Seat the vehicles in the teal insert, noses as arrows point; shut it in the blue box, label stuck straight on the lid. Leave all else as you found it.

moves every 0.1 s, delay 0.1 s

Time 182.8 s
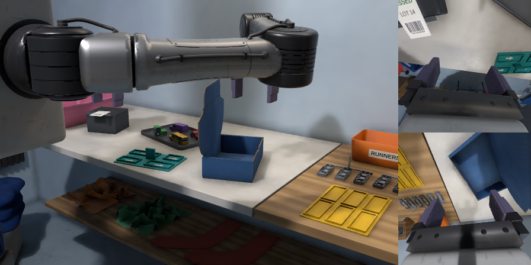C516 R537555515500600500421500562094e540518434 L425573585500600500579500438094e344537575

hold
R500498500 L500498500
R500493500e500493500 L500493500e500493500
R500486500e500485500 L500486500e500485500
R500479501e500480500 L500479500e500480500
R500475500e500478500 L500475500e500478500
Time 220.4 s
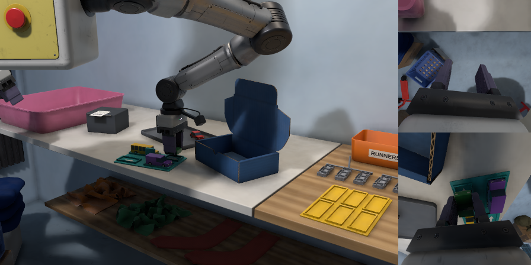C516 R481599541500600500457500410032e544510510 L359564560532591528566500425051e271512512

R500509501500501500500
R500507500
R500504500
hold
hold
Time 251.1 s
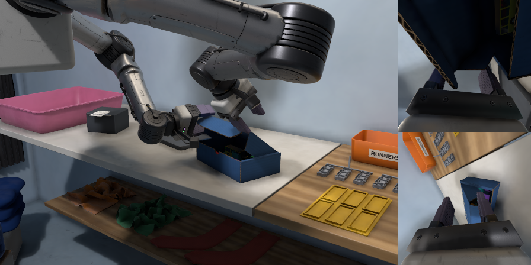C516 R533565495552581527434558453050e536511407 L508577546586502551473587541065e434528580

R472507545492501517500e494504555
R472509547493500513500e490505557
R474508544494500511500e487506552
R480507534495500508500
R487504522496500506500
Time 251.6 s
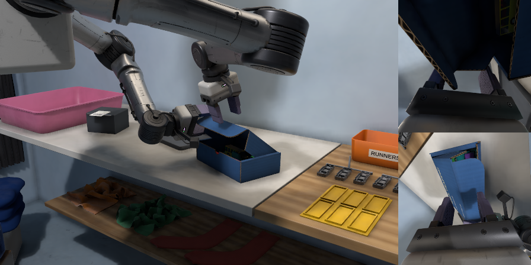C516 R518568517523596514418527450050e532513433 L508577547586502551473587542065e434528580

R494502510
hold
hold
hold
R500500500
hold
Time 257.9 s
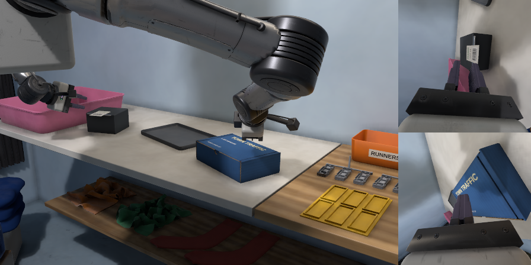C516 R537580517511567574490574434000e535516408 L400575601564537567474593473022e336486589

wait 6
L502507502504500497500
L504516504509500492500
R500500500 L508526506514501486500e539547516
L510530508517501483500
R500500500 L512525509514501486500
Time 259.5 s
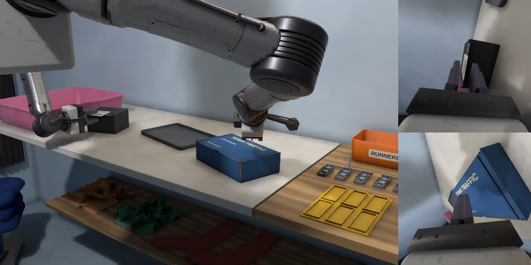C516 R537580517511567574490575434000e535517408 L408588609570500571500600500022e357511596

L500500500
hold
hold
hold
hold
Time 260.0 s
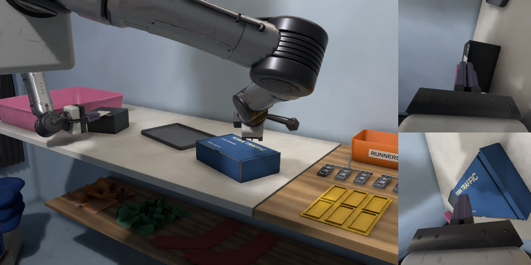C516 R537580517511567574490574434000e535517408 L409588609570500571500600500000e357511596

hold
hold
L498495497
L495488494
L491481489498500502500
L491477486497501503500
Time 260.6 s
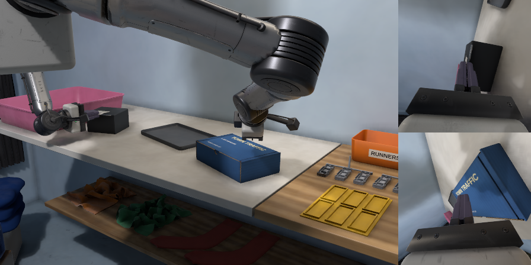C516 R537580517511567574490575434000e535516408 L408586608570500571500600500000e355509596

L506479476497504503500
L526485466497506503500
L542493460497508502500
L550498458497510502500
L553500457498510501500
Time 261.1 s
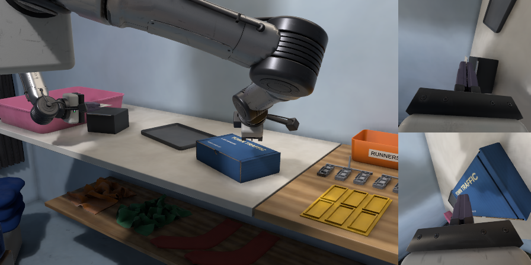C516 R537580517511567574490574434000e535517408 L416577594575508565494600494000e352504596

L553500457498510501500
L553500457498510501500e535526502
L553501458498510501500e539526501
L553501458498510501500e541526499
L552500457498510501500e542525496
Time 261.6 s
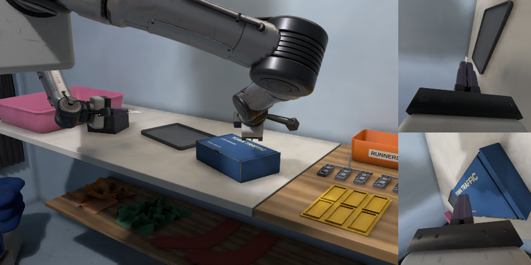C516 R537580517511567574490574434000e534516408 L445577570586512550490599492000e369518597

L552500457498510501500e544523494
L552500458497510501500e546521492
L552500457497510502500e547520489
L551500457498510502500e548517487
L552500457498510501500e549515484
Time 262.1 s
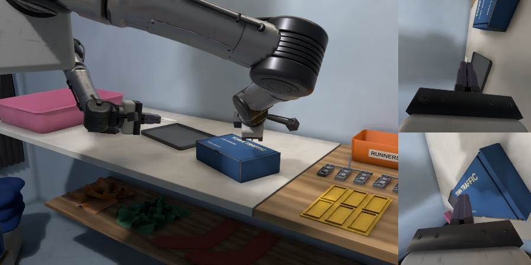C516 R537580517511567574490574434000e534517408 L474577547593516533486599489000e393530593

L552500457498510501500e549512482
L551500458498510501500e548509480
L550500459498509502500e547507478
L546503463498507502500e541507476
L542507469498506501500e535506476
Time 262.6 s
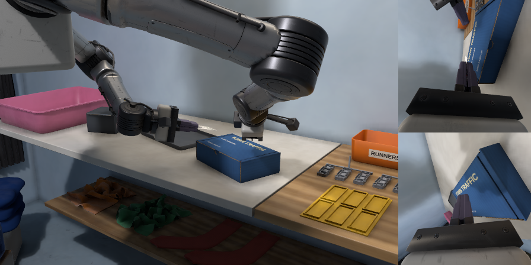C516 R537580517511567574490574434000e535517408 L502577524597519515482598489000e420537582

L536513476e529507476
L531516482e524508476
L524515487
L517511492
L508506496
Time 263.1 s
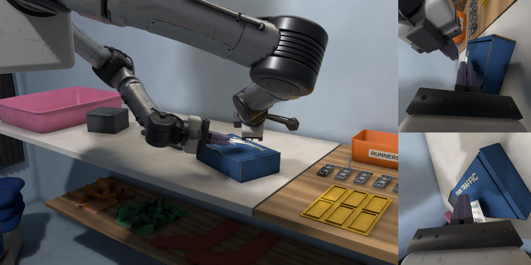C516 R537580516511567574490574434000e534516408 L522584511597520510481597488000e436542568

hold
L499501501
hold
L500500500500501500500
L500500500
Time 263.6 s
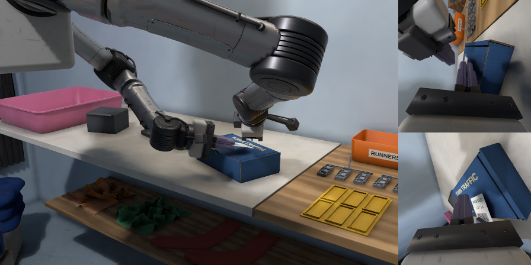C516 R537580517511567574490574434000e534516408 L523585510597520510481597488000e436542567

hold
hold
hold
R499506500 L501503501
R497512501 L502507503
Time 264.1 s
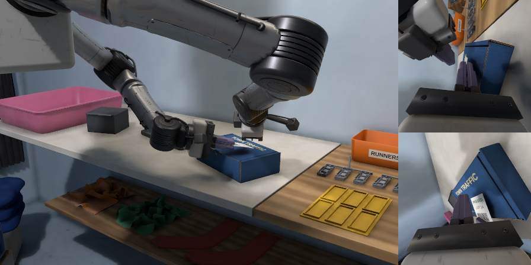C516 R537580517511567574490575434000e534516408 L523585510597520509481597488000e436542568

R496516501 L501508503
R496517501 L501507503
R498516501 L501504502
R499513501
R500510500
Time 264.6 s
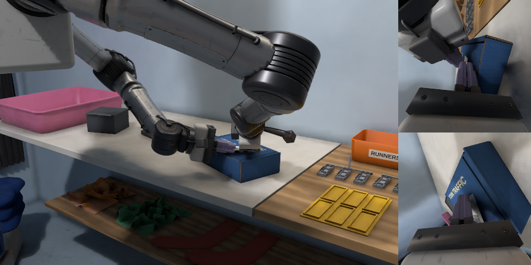C516 R536589517511567574490574434000e532522409 L524588512597520509481597488000e436543567

R500508499 L500500500500500500512
R500507499 L500498499
L499497499
L499497499
hold
